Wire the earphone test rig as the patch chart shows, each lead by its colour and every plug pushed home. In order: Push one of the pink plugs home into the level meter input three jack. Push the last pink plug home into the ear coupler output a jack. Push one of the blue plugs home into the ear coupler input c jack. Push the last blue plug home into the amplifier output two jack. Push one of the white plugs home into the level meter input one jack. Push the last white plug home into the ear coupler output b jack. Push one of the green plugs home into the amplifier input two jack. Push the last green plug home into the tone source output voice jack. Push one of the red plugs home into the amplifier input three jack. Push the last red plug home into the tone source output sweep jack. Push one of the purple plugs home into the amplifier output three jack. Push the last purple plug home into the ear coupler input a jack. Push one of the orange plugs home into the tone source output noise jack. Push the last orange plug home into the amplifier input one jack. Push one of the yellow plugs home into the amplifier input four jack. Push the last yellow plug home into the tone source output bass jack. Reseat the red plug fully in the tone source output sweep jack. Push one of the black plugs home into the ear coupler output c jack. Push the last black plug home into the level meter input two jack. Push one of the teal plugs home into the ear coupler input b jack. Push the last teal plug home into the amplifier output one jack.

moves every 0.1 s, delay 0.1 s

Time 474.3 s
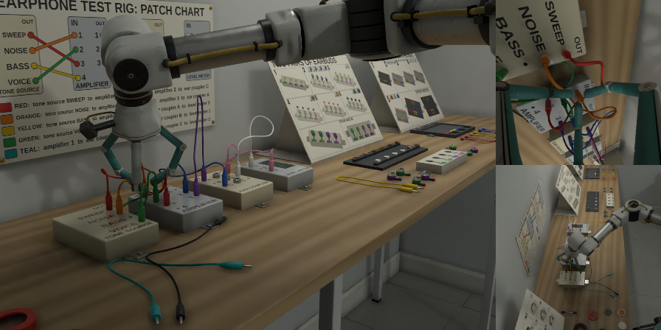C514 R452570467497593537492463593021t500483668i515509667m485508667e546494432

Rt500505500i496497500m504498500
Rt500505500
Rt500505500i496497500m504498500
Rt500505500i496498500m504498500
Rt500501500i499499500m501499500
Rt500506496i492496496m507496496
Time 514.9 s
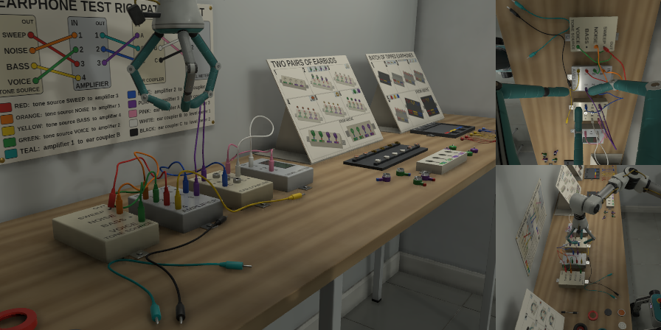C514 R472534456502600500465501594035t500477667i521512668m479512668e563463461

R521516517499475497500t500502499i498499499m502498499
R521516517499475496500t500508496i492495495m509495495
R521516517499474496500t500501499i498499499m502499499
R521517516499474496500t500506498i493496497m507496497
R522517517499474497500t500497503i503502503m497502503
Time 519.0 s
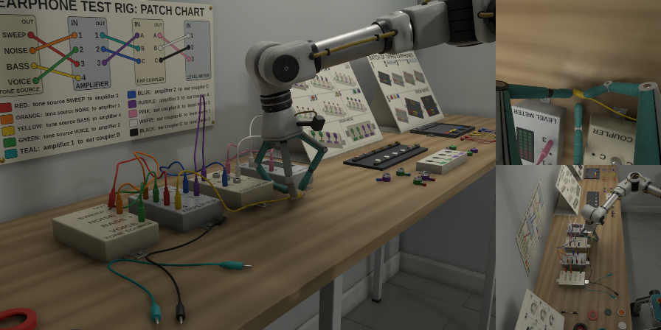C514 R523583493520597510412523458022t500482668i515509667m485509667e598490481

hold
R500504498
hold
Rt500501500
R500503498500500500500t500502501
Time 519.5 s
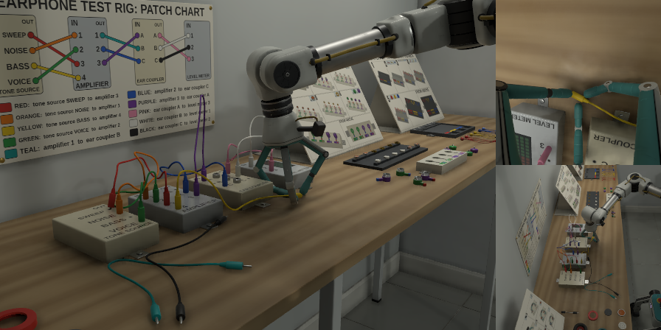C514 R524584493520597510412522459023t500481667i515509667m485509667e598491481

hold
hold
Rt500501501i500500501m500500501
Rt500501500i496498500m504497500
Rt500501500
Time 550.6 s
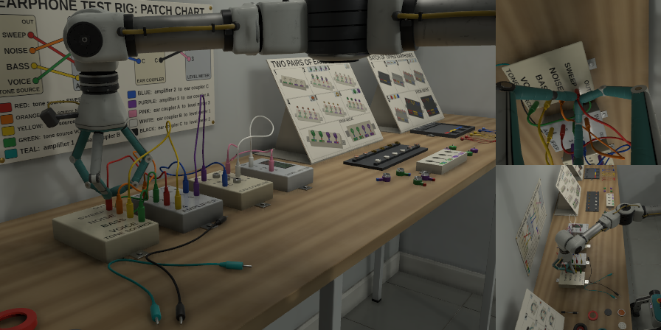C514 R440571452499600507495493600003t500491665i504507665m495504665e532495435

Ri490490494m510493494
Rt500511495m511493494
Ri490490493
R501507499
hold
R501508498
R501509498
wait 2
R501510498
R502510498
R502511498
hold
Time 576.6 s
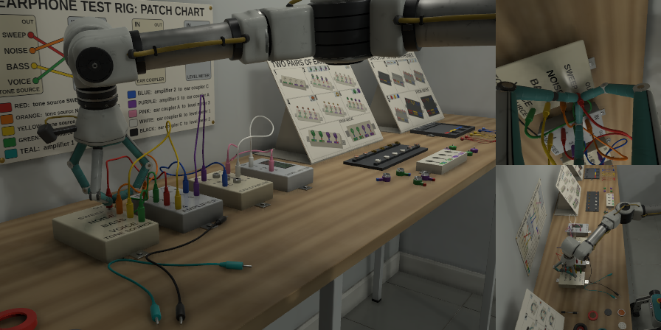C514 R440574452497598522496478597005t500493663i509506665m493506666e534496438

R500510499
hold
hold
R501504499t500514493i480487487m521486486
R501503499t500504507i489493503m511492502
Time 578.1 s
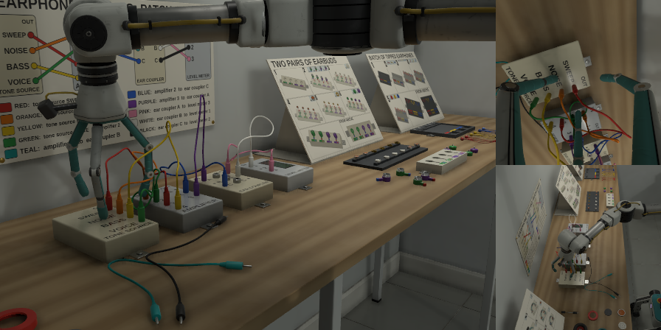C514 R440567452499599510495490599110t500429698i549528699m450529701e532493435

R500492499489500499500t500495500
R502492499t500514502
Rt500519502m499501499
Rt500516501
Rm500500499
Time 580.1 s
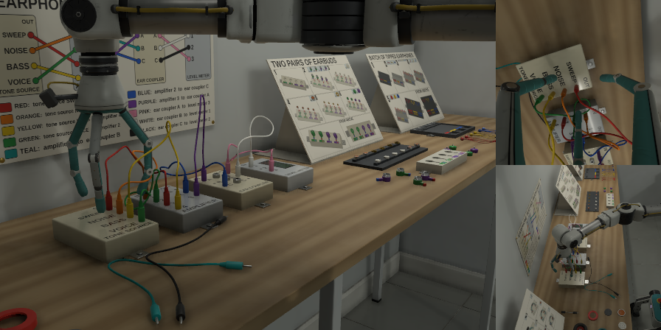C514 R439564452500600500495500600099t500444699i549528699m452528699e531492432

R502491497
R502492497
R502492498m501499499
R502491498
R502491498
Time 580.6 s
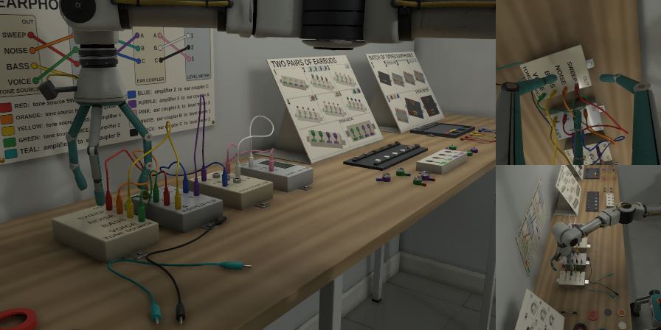C514 R439561452500600500495500600100t500444699i549528699m451528700e531491432

R502491498
R502492498
R502492498
R502492498
R502491498
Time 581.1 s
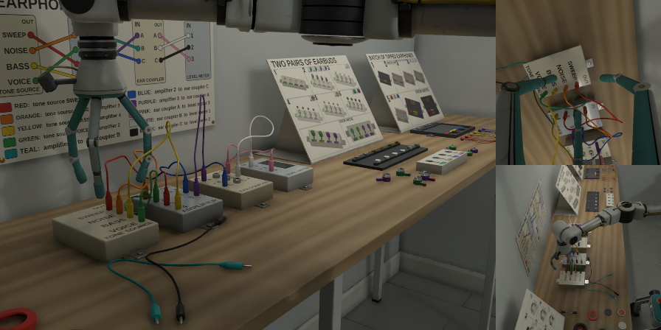C514 R439558452500600500495500600099t500444699i549528699m452528699e531489432

R502491498
R502491498
R502492498
R502492498
R502492498
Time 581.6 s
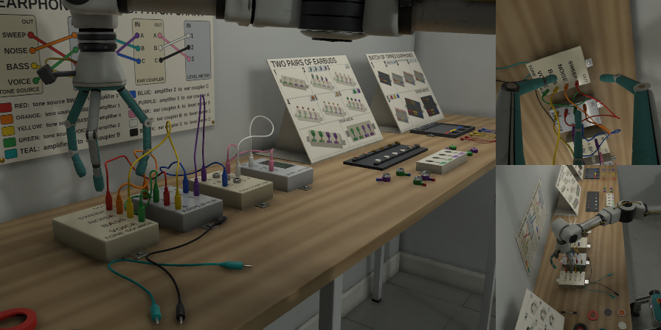C514 R439555452500600500495500600099t500444699i549528699m452528699e530487431

R502491497
R502491497
R502491497
R502492498
R502492498
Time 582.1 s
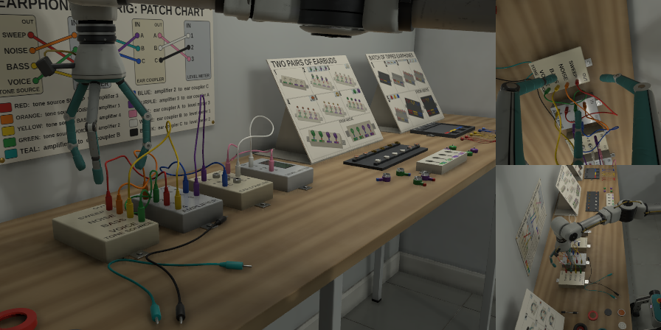C514 R439552451500600500495500600099t500444699i549528699m452528699e530486431

R502492498
R502491498
R502491498
R502491498
hold
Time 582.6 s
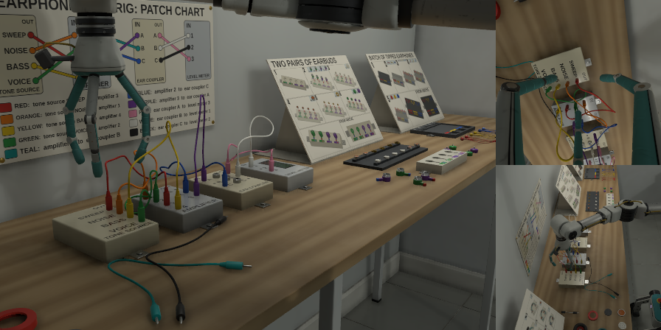C514 R439549451500600500495500600099t500444699i549528699m452528699e529484429

R503496498
hold
hold
hold
R502499498
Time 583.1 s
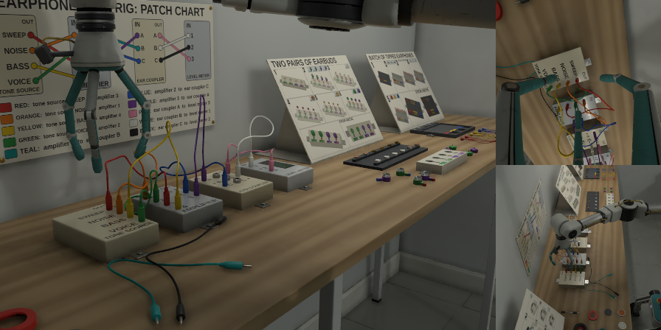C514 R439548451500600500495500600099t500444699i549528699m452528699e530484429

hold
hold
hold
R502494498t500506500i495497500m505497500
R503487498t500511500i490494500m510494500
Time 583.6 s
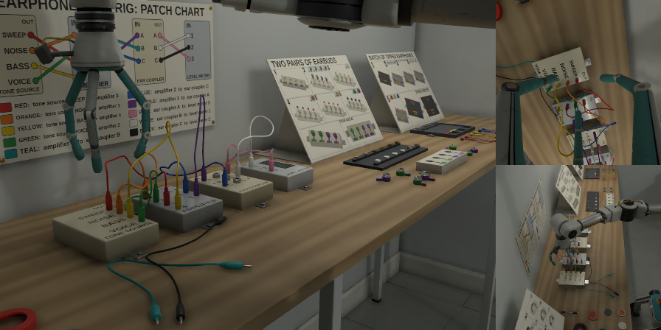C514 R439548452500600500495500600099t500444699i549528699m452527699e529484429

R503476497t500512500i489494500m511494499
R505467495500500500500t500512488i489494490m511494488
R507461490499500500500t500512477i490494478m510494476
R511460483t500512471i490494471m510494472
R519466473497500499500t500511481i492495479m508495481
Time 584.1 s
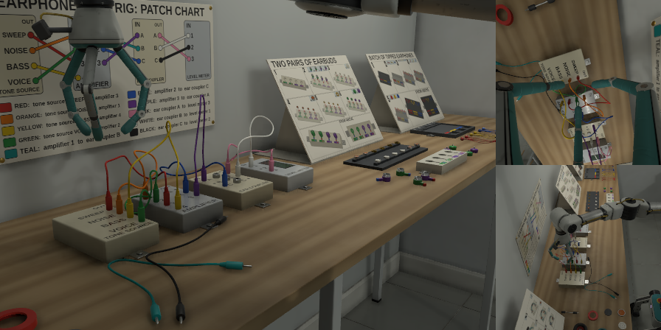C514 R440538450500600500495500600054t500466681i529517683m471516680e529480426

R526474464497499499500t500511491i492495490m508495492
R533483454495499499500t500509499i492495498e531498547
R537489446494499500500t500505500i495498500m505498500e532501545
R541493441493499499500t500504500i496498500m504498500e529503538
R542495438493499499500t500504498i496498498m504498498e523506530
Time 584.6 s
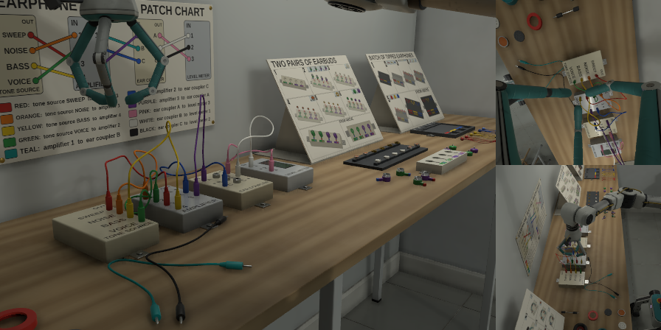C514 R450529435500600495494505600028t500480668i518510668m482510667e539476443

R541499438493499499500t500501500i499499500m501500500e519508524
R539504440493499499500t500503499i497498499m503498499e515509519
R536513445494499499500t500507496i492495496m508495496
R533522449494499499500t500500501i500500501m500500501
R529534456495499498500
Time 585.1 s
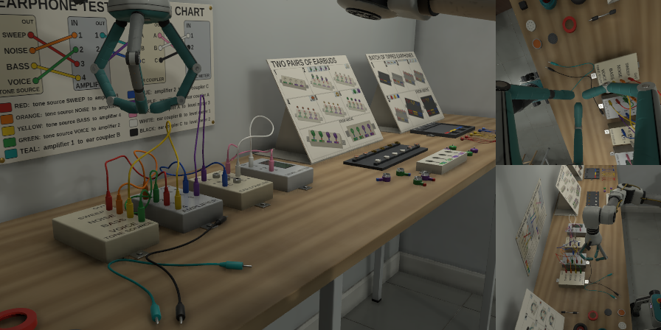C514 R465531412500599488493512599012t500487664i511506664m489506664e548479454

R525544460495499499500t500495503
R523550464496499499500
R522554465496499499500
R522554466496499499500
R522555467496500499500e506533505
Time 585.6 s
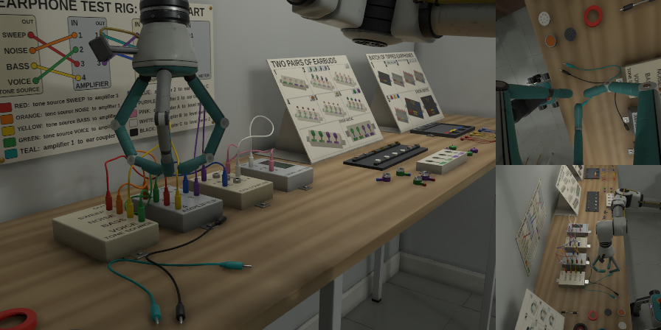C514 R475548397502598482491518598022t500482668i515509668m485509668e551489458

R520551469497500500500
R518546472497500500500
R515536477
R511526483498500500500
R507515489
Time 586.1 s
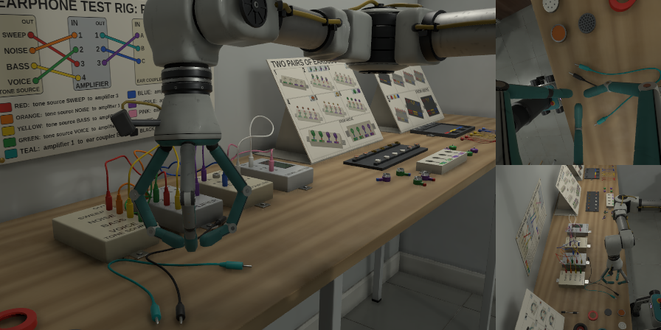C514 R483568385502598478491522597023t500482668i515509668m485509668e553502459

hold
hold
hold
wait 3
R499499499
R498499499
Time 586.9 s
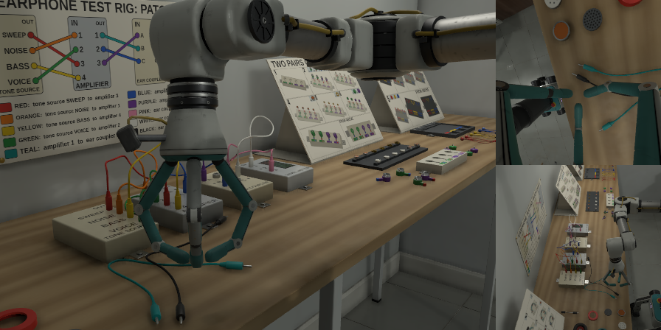C514 R484570384502597477492523597023t500482668i515509668m485509668e553504459

R498499499
hold
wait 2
R499502498
R497506496
R495513494
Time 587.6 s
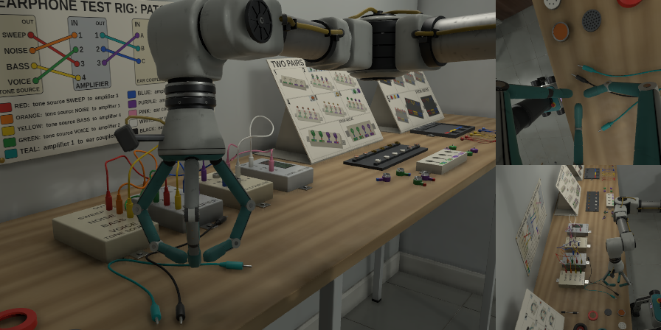C514 R483570384502597477491523597023t500482668i515509668m485509668e553504458

R493518491500501500500
R491523490
R491525489501502500500
R492526491
R494523493
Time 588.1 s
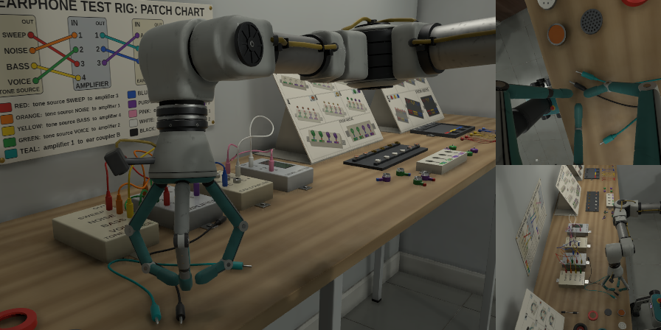C514 R480577382502597477492523597023t500482668i515509668m485509668e550508456

R497518495500501501500
R499514497
R500510498
R500506499
R500505499
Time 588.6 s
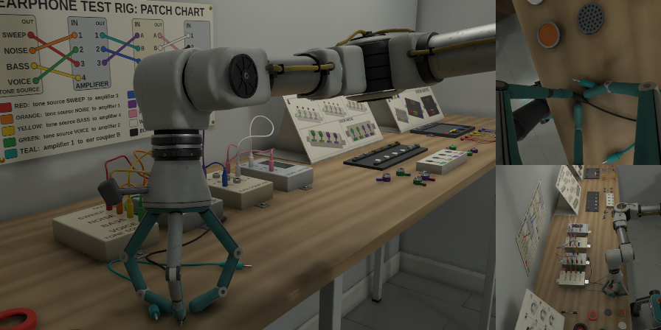C514 R479584380501597478494522597022t500482667i515509667m485509668e549512454

hold
hold
Rt500500501i498498501m503498501
Ri496497500m504498500
hold
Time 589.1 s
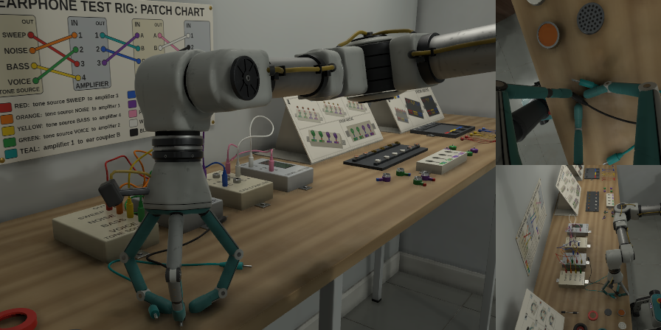C514 R479584380501597478494522597022t500481667i514509667m485509667e549512454

Ri496498501m504498501
Ri496498501m504498501
Ri500500501m504498501
Rt500503499i497499499m502499499
Rt500507496i493497496m506497496
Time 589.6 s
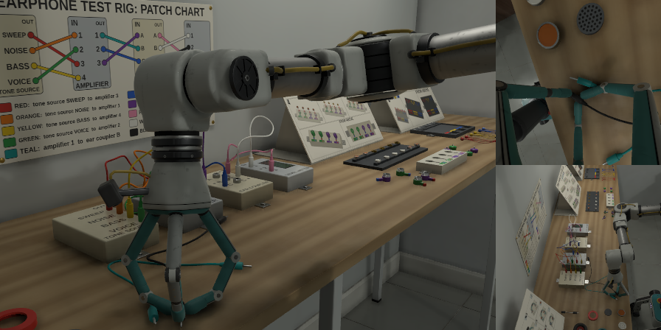C514 R479584380501597478494522597015t500480668i510505668m490505667e549512454

Rt500510495i489494494m509495494
Rm510495494
Rm509495495
hold
hold
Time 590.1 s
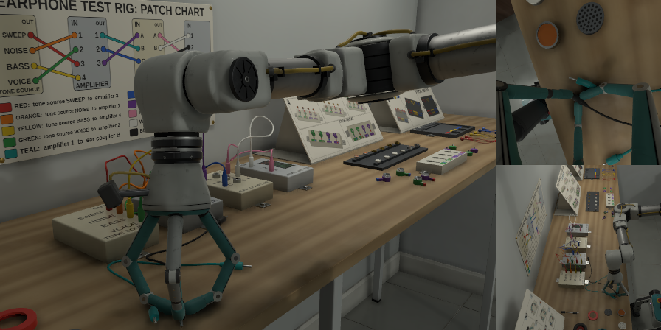C514 R478585380501597478494522597012t500483665i509505666m491505666e549512454

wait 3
R501501499t500509496i489494494m511494494
R501498499t500510496m512494494
R501492500i488494493
R502485502e500489504
R504474506i488493493m512493493
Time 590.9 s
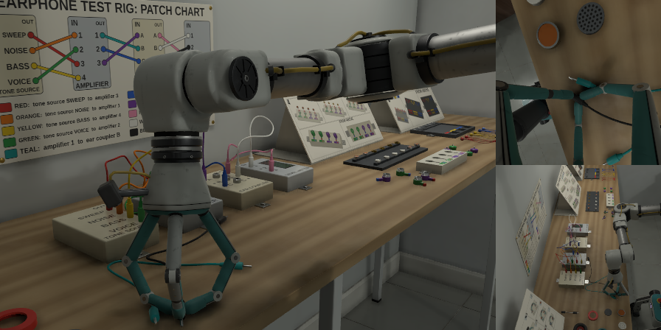C514 R479584380501597477494523597010t500485664i508505666m491505666e549512454

R507464509501499500500t500508496
R510454514
R513448518502498500500
R515444521502498500500
R516442523502497500500
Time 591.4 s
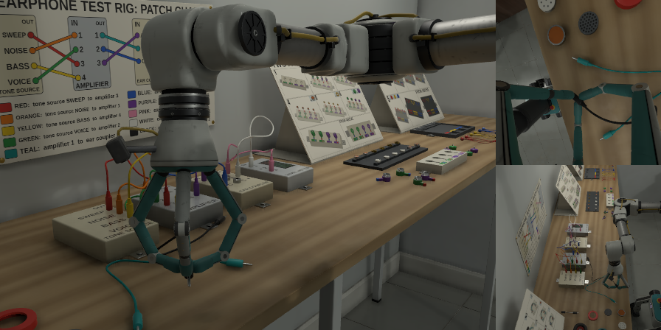C514 R481571384501598478493522597010t500485665i508504665m491505666e552504458

R517441525
R518441527502497499500e519466515
R520443529e522466515
R521444530502497499500
R522445532502497500500
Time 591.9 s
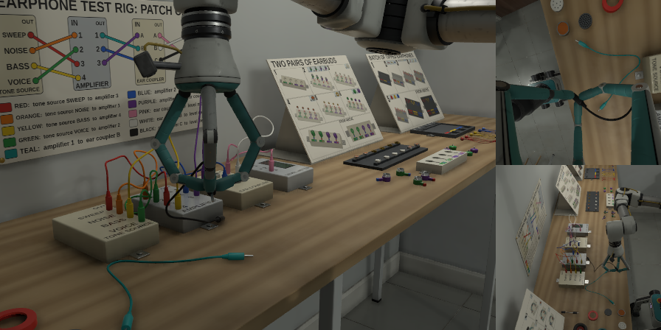C514 R489546396501598481489519598010t500485665i508504665m491505666e561489465

R522446533502497500500
R522447533502498500500
R523448534502498499500
R524450535503498499500e532463510
R526452537503497499500e537461510
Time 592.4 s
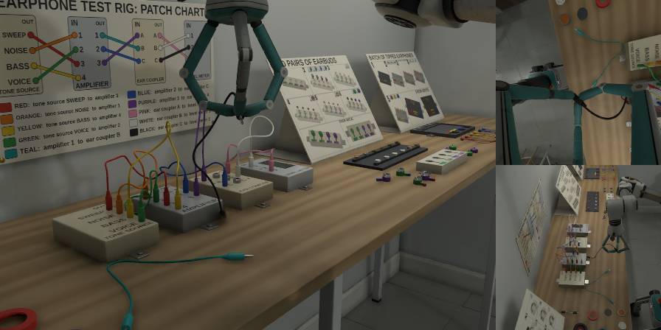C514 R497528408501599483486517598010t500485665i508504665m491505666e569480469

R528456537503497500500e541457508
R530459537e543468508
R531464538502498500500e543475508
R533467538502498500500e544475506
R535472538e546477505
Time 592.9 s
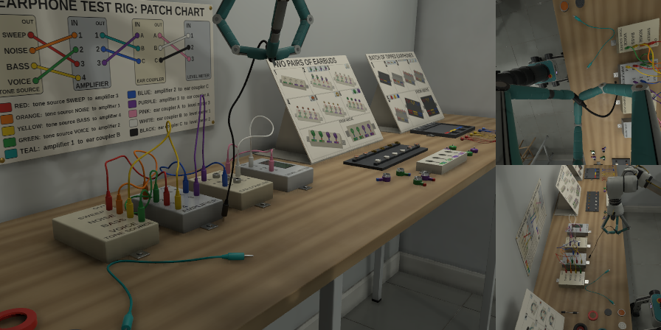C514 R507511424502599486483514598010t500485665i508504665m491505666e585466473

R536476538502498500500e549479504
R538481538e548488505
R540485538501498499500e547494505
R542490539501498499500e550497504
R544493539e550502504
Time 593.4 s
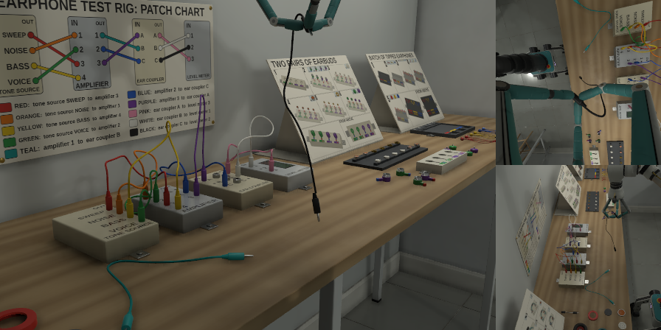C514 R522502440502599488481512597010t500485665i508504665m491505666e603459475

R545496539502498500500e550507504
R546497538
R545498538e548511501
R545499538502499499500e547511499
R543499536e542511498
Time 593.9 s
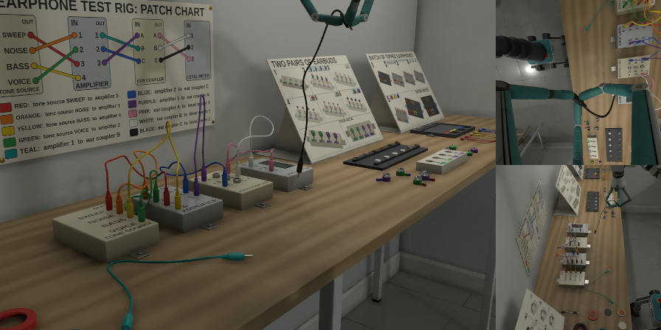C514 R541501457502599489478511597010t500485665i508504665m491505666e626461476

R541499533502498499500e538513498
R537499530
R534499527
R529499524501499500500
R525499521
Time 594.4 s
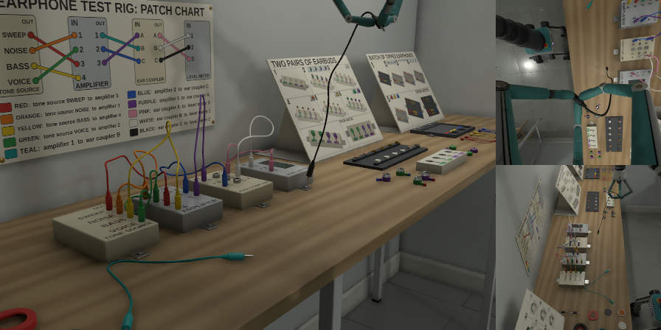C514 R556501471502600491477510597010t500485665i508504665m491505666e639466475

R521499517e518508497
R518499513e516504496
R513498510e513501496
R509498506e510501497
R505498503e506500498
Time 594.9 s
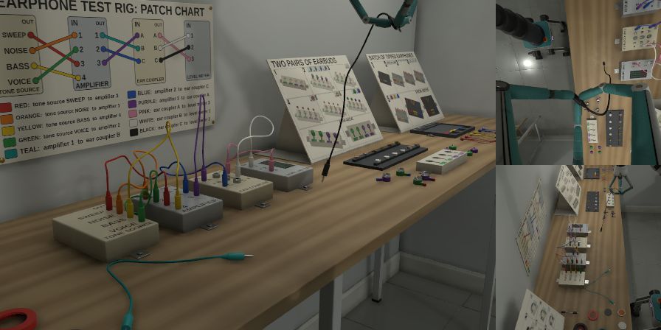C514 R563501477502600491476509597010t500485665i508504665m491505666e644468474

hold
hold
hold
hold
hold
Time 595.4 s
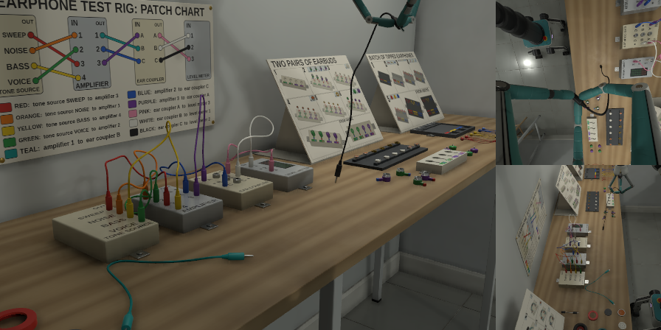C514 R565501478502600491476509597010t500485665i508504665m491505666e645467473

hold
R500498498
hold
hold
hold
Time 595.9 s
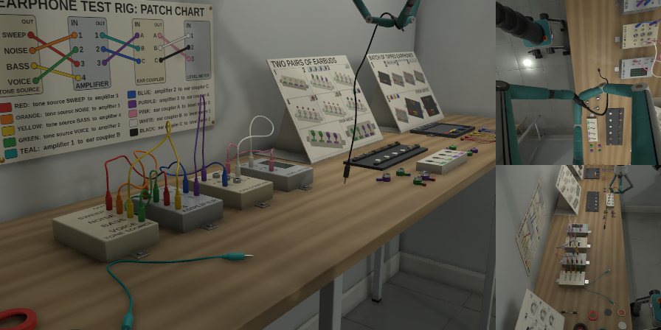C514 R565501478502600491476509597010t500485665i508504665m491505666e645467473

hold
hold
hold
hold
hold
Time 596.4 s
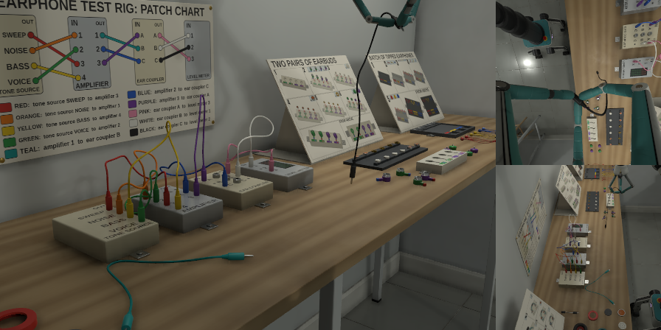C514 R565501478502600491476509597010t500485665i508504665m491505666e645467473

hold
hold
hold
hold
hold
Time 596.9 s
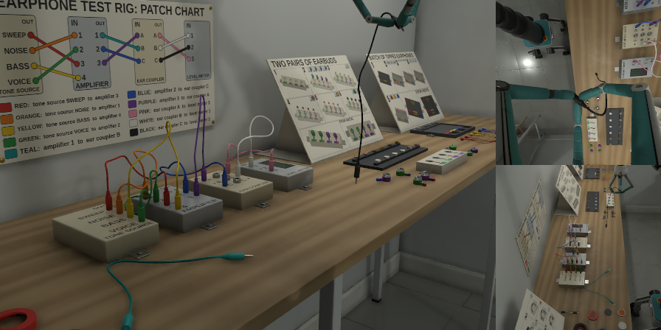C514 R565501478502600491476509597010t500485665i508504665m491505666e645467473

hold
hold
hold
hold
hold
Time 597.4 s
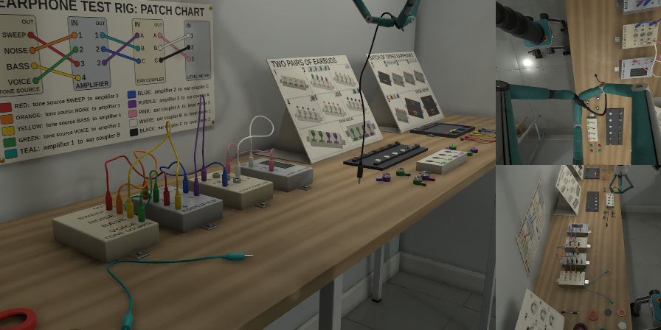C514 R565501478502600491476509597010t500485665i508504665m491505666e645467473

hold
hold
hold
hold
hold
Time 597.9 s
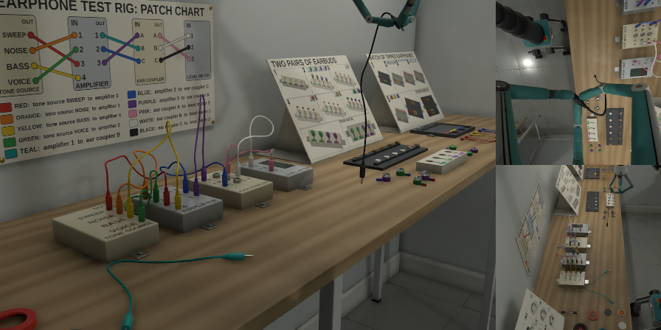C514 R565501478502600491476509597010t500485665i508504665m491505666e645467473

hold
hold
hold
hold
hold
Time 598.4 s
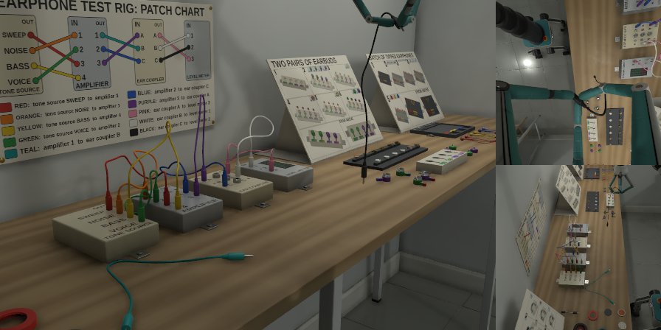C514 R565501478502600491476509597010t500485665i508504665m491505666e645467473

hold
hold
hold
hold
R502501498
R504504499501500500500
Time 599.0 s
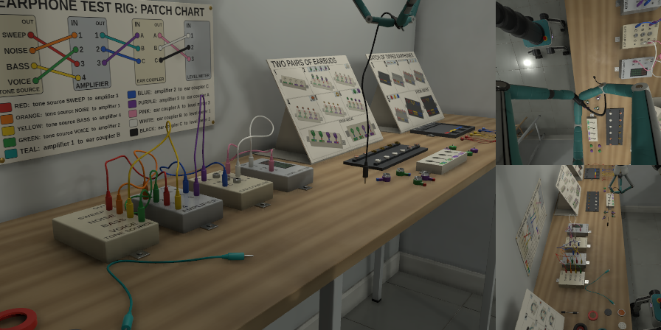C514 R565501478502600491476509597010t500485665i508504665m491505666e645467473

R506510499502500501500
R506516499504500501500
R504524499506500502500
R501531499508500502500
R495537500510500503500
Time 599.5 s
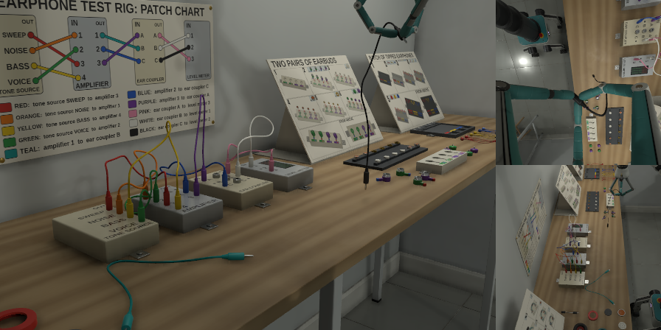C514 R566507479501600496476504597009t500485665i508504665m491505666e648470473

R490540501512500503500
R482541503513500503500
R475541504514499503500
R467541507515499504500e490506505
R461541509515499504500
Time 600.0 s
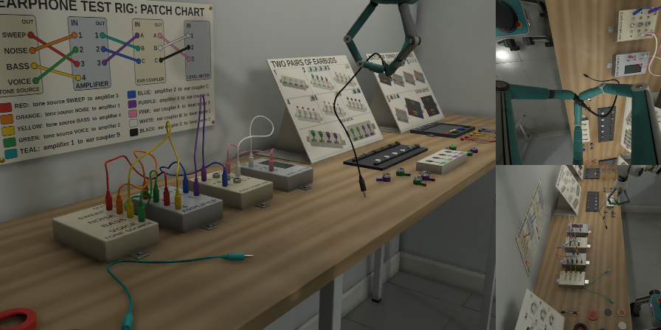C514 R560523482498599512476488596009t500485665i508503665m491505666e650476474

R457541510515500505500
R455541511515500505500
R453541511516500505500
R452540511516499505500
R450537512515499504500e458507510
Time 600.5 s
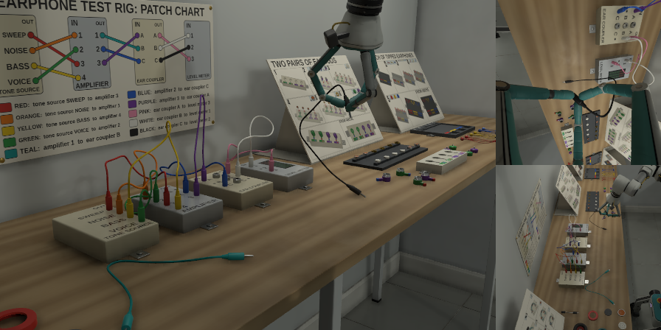C514 R543539488493595532477468592009t500485665i507503665m491504666e640477477

R449533512513500504500e455505508
R446529513512500504500
R444525513511500504500
R443523514510499503500
R442521515510499503500e446510501
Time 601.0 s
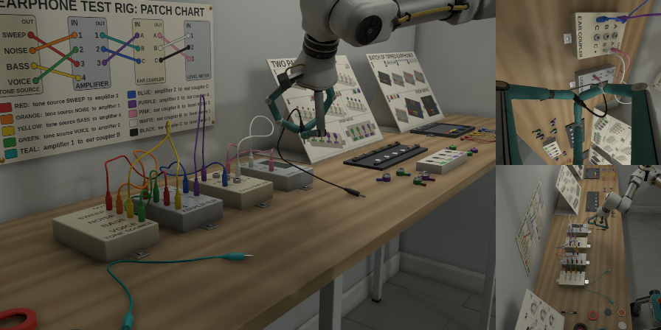C514 R520552495489587548479451584009t500485665i507503665m491504666e616480481

R444521515509500503500e449509499
R450522514508500503500e452510497
R458522513506500503500
R469523512505499502500
R481522509
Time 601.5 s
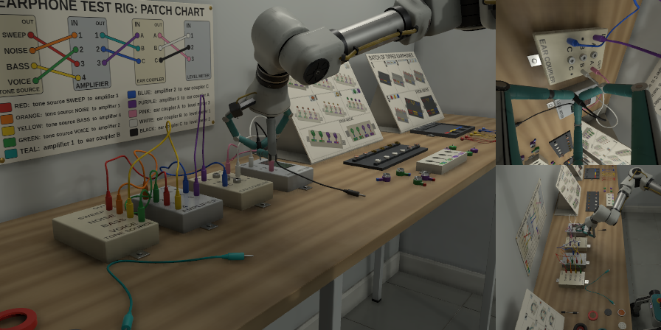C514 R501560501487582555480443580009t500485665i507503665m491504666e600482480

R490521507
R496515503
R499510501
hold
hold
